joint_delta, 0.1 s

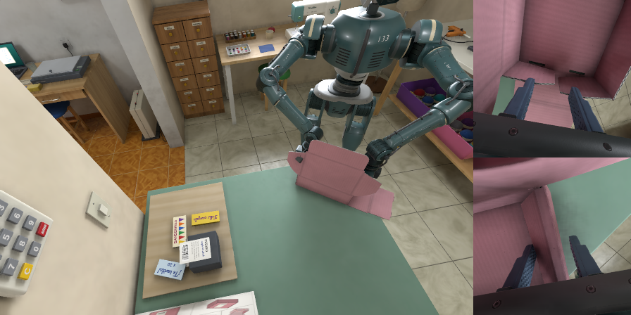R joints 80 25 -113 86 -107 60 -100, 485 -113 835, 13 -2 -99, -17 -99 -1, 49. L joints 89 19 -118 74 97 -62 -47, 525 110 885, 2 0 -100, -98 17 -2, 50. Torso joints 468. Base. Camera 1156 -134 1727, -57 -27 -78, -34 94 -8

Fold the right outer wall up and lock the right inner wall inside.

R482497494479493485490485 L479485499461514489474501 T499 B500500500
